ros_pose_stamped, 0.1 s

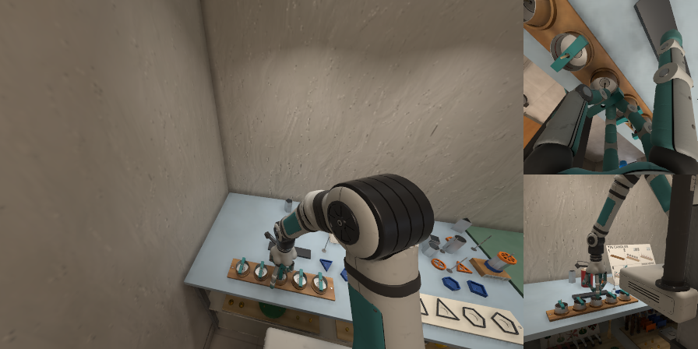R 418 189 935, 0 -2 -100, -3 -100 2, 12, tips 0 -14 146, 100 -32 140, 9 11 146, -8 11 146, -88 -29 145. Base. Camera 27 205 1709, 79 15 -59, 19 -98 0
pose: {position: {x: 0.4178, y: 0.1891, z: 0.9346}, orientation: {x: 1.000, y: -0.017, z: -0.001, w: 0.010}}
gripper: {position: 0.0120}
thumb: {thumb_x: 0.0000, thumb_y: -0.0144, thumb_z: 0.1460}
index: {index_x: 0.0999, index_y: -0.0324, index_z: 0.1400}
middle: {middle_x: 0.0087, middle_y: 0.0109, middle_z: 0.1462}
ring: {ring_x: -0.0078, ring_y: 0.0113, ring_z: 0.1459}
little: {little_x: -0.0885, little_y: -0.0287, little_z: 0.1451}
base: {forward: 0.0000, left: 0.0000, turn_left: 0.000}

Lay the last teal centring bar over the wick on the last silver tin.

pose: {position: {x: 0.4179, y: 0.1889, z: 0.9277}, orientation: {x: 1.000, y: -0.017, z: -0.001, w: 0.009}}
gripper: {position: 0.0000}
thumb: {thumb_x: 0.0000, thumb_y: -0.0062, thumb_z: 0.1417}
index: {index_x: 0.0997, index_y: -0.0323, index_z: 0.1405}
middle: {middle_x: 0.0069, middle_y: 0.0049, middle_z: 0.1433}
ring: {ring_x: -0.0059, ring_y: 0.0046, ring_z: 0.1430}
little: {little_x: -0.0886, little_y: -0.0287, little_z: 0.1450}
base: {forward: -0.0001, left: 0.0000, turn_left: 0.000}
